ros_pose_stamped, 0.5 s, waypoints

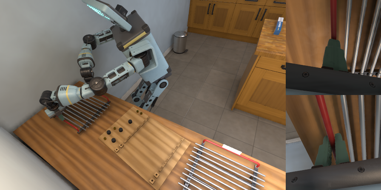R 445 134 869, 0 1 -100, 75 66 0, 9. L 679 344 895, 0 0 -100, -89 -46 0, 0. Base. Camera 269 1152 1754, -15 -69 -71, -96 29 -8
right_pose: {position: {x: 0.4454, y: 0.1336, z: 0.8689}, orientation: {x: -0.414, y: -0.910, z: -0.003, w: 0.001}}
right_gripper: {position: 0.0088}
left_pose: {position: {x: 0.6787, y: 0.3436, z: 0.8945}, orientation: {x: 0.855, y: -0.519, z: 0.002, w: 0.001}}
left_gripper: {position: 0.0000}
base: {forward: 0.0000, left: 0.0000, turn_left: 0.000}

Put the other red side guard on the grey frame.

right_pose: {position: {x: 0.4459, y: 0.1327, z: 0.8677}, orientation: {x: -0.415, y: -0.910, z: -0.002, w: 0.001}}
right_gripper: {position: 0.0237}
left_pose: {position: {x: 0.6786, y: 0.3433, z: 0.8939}, orientation: {x: 0.855, y: -0.519, z: 0.001, w: 0.001}}
base: {forward: 0.0000, left: -0.0001, turn_left: 0.000}
